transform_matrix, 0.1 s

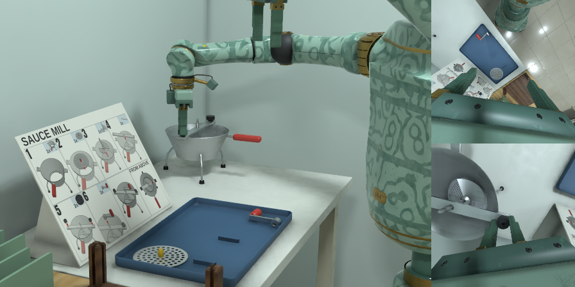R 482 -559 160, 0 0 -100, 10 100 0, 26. L 411 -35 472, 0 0 -100, 0 100 0, 110. Base. Camera 841 1307 612, -23 -94 -25, -97 23 1
right matrix: -0.995 0.097 -0.001 0.482 0.097 0.995 -0.002 -0.559 0.001 -0.003 -1.000 0.160; gripper: 0.026
left matrix: -1.000 0.000 -0.001 0.411 0.000 1.000 0.000 -0.035 0.001 0.000 -1.000 0.472; gripper: 0.110
base: 0.000 0.000 0.000

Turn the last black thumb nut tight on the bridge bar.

right matrix: -0.990 0.140 -0.002 0.482 0.140 0.990 -0.001 -0.559 0.001 -0.002 -1.000 0.161; gripper: 0.000
left matrix: -1.000 0.000 0.000 0.410 0.000 1.000 0.000 -0.035 0.000 0.000 -1.000 0.472
